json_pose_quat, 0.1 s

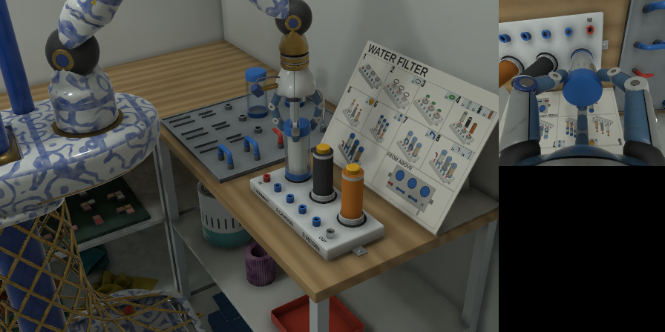R 457 -261 156, 1 0 -100, 54 84 1, 54, tips 0 -33 146, 29 17 146, -32 20 146. Base. Camera -135 -1278 782, 36 77 -52, 89 -45 -6
{"arm": {"position": [0.457, -0.261, 0.156], "rotation": [0.003, 0.282, 0.959, 0.003], "gripper": 0.054, "thumb": [0.000, -0.033, 0.146], "index": [0.029, 0.017, 0.146], "middle": [-0.032, 0.020, 0.146]}, "base": [0.000, 0.000, 0.000]}

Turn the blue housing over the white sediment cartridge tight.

{"arm": {"rotation": [-0.002, 0.501, 0.866, 0.001], "gripper": 0.039, "thumb": [0.000, -0.023, 0.144], "index": [0.016, 0.011, 0.142], "middle": [-0.018, 0.011, 0.143]}}
